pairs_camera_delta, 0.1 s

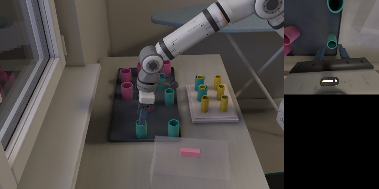R -3 76 1170, -14 82 55, 9 57 -82, 46. Camera 821, -4 -82 -57

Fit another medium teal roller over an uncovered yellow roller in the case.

position x=+0 y=+14 z=+8
